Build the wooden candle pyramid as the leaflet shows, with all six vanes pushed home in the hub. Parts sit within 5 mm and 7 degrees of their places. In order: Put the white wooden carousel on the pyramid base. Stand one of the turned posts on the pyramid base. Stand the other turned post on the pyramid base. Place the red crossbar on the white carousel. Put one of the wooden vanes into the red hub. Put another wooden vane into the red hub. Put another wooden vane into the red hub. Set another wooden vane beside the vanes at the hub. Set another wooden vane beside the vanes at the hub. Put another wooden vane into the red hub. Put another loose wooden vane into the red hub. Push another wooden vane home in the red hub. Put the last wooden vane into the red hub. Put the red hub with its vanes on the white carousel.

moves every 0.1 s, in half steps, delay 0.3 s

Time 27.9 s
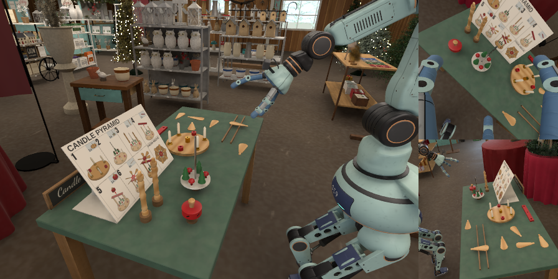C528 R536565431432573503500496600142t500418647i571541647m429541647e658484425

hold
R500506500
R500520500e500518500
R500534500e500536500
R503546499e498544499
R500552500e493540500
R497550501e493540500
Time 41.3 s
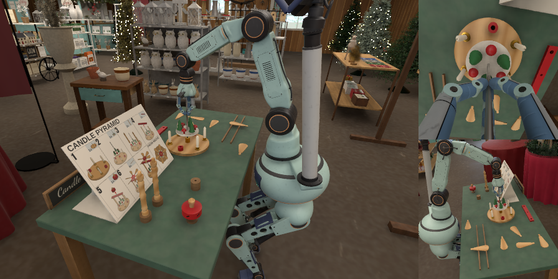C528 R475610524500600500424500565003t500491646i508505646m492505647e546510490

R500506500
R500514500
R500518500
R500518500
R500516500i487492491m514493491
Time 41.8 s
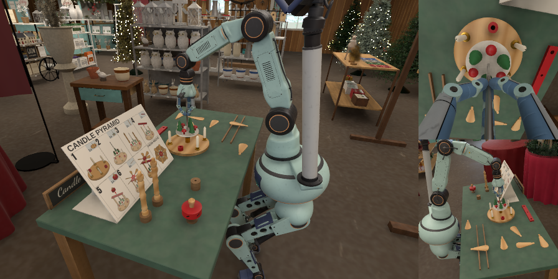C528 R475611524500600500424500565003t500491646i508505646m492505647e545510490

R500516500t500507497i490494494m511495494
R500510500t500502499i496498498m504498498
Rt500499500i501501500m499500500
R500500500t500497500i503502500m497501500
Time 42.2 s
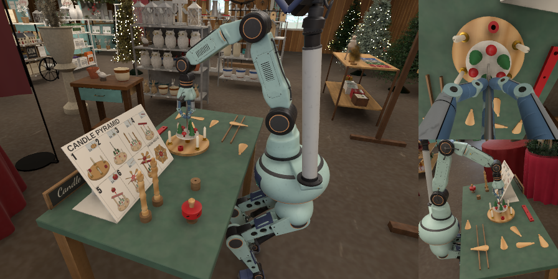C528 R475615524500600500424500565003t500491646i508505646m492505647e544511491

Rt500495500i504503500m496502500
Rt500492500i507504500m493504500
Rt500494500i504502500m495503500
hold
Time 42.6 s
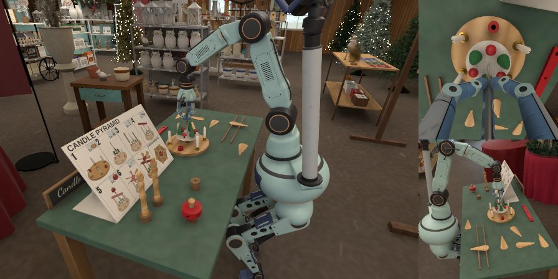C528 R475616524500600500424500565007t500489647i510506647m490506647e543511491

hold
hold
R500480500t500494500i505503500m495503500
R500456500t500490500i509505500m491505500
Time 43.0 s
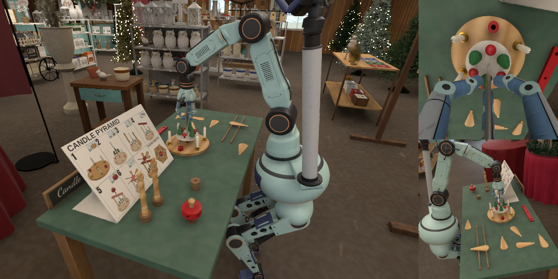C528 R475616524500600500424500565019t500482647i515509646m485508647e543511491

R500440500
R500432500
R500418500
R499408497500498500500
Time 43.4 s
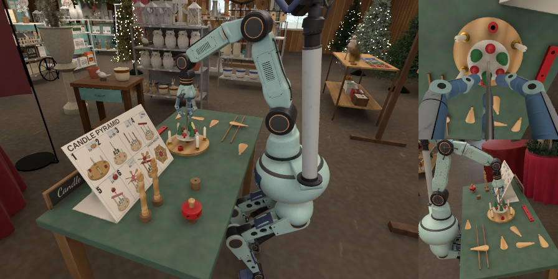C528 R475610524500600500424500565032t500475647i520512646m479512647e545510490

R497418479502490504500
R494440458505480511500
R491468441506474513500
R491492434506470516500
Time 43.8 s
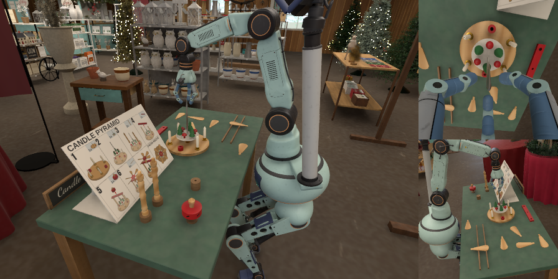C528 R475592523499600500423499564040t500472647i524514646m476514647e551508487

R488504432506468516500
R487506429506468516500
R488508427504468515500
R489510426503466514500
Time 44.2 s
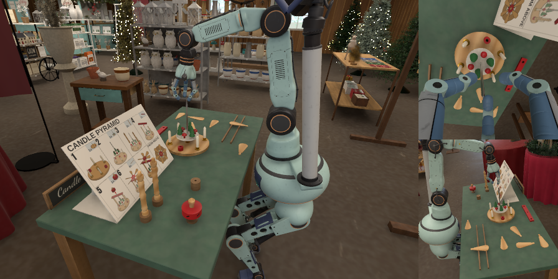C528 R473586511488599504412487546040t500472647i524514646m475514647e560505483

R489512423503466509500
R487512422503464507500
R486512421502464504500
R486512421503464502500
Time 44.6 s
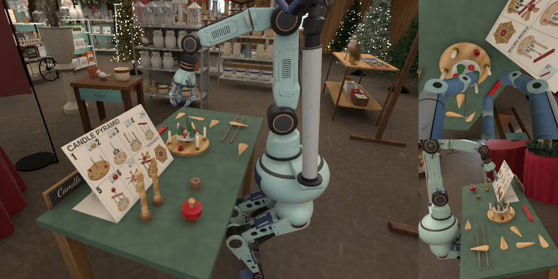C528 R470588495477597503405477523040t500472647i524514646m475514647e567504481

R486512421503464502500
R485512418502464501500
R486512421502464501500
R486512421504464501500
